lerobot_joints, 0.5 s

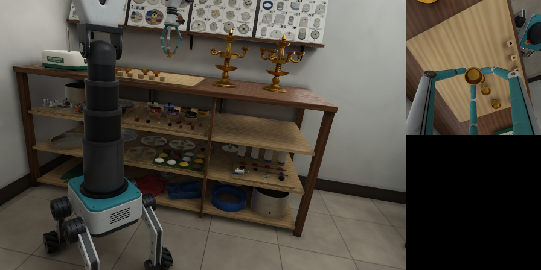R joints 54 105 -63 104 -84 78 107, 332 -548 962, 0 0 -100, 27 96 0, 42, tips 0 -27 199, 23 13 199, -24 14 199. Torso joints 379. Base. Camera -965 388 1016, 67 -66 -33, -68 -73 10
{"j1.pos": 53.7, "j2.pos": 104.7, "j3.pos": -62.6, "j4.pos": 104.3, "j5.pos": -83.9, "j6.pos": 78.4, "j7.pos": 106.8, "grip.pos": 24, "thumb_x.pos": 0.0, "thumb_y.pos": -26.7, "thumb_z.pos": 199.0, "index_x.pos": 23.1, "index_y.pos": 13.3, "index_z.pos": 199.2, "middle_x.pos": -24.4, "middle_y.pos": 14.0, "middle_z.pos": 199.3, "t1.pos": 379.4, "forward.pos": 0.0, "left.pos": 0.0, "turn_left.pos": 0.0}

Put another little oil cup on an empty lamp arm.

{"j1.pos": 57.0, "j2.pos": 114.1, "j3.pos": -59.2, "j4.pos": 93.3, "j5.pos": -77.0, "j6.pos": 87.9, "j7.pos": 77.1, "grip.pos": 15, "thumb_x.pos": 0.0, "thumb_y.pos": -16.4, "thumb_z.pos": 196.8, "index_x.pos": 10.3, "index_y.pos": 6.0, "index_z.pos": 195.1, "middle_x.pos": -10.4, "middle_y.pos": 5.2, "middle_z.pos": 195.4, "t1.pos": 379.4, "forward.pos": -0.1, "left.pos": 0.2, "turn_left.pos": 0.0}
